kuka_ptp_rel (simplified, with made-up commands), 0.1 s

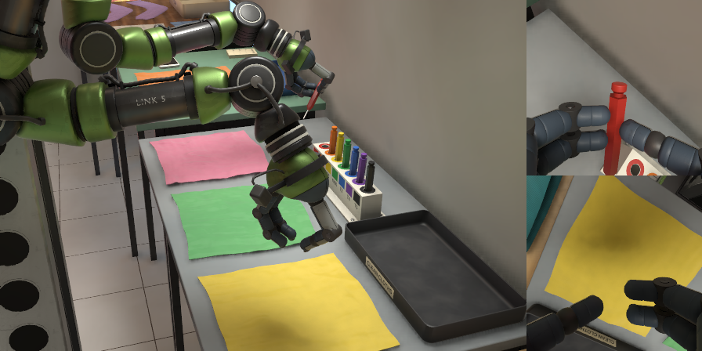R joints 10 -33 130 -29 -68 -132, 293 -307 147, 1 0 -100, -59 81 0, 17, tips 0 -18 129, 12 17 131, -12 17 131. L joints 14 -11 107 49 -53 88, 543 268 160, 56 12 -82, 56 -79 27, 8, tips 0 13 129, 12 -12 130, -12 -12 130. Torso joints 760. Base. Camera 48 -990 634, 25 85 -46, 96 -28 0

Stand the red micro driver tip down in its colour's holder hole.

R: GRIP(17.4)
L: PTP_REL {A1 0.31, A2 -0.41, A3 0.46, A4 1.37, A5 -1.45, A6 -3.68}
L: GRIP(0.0)
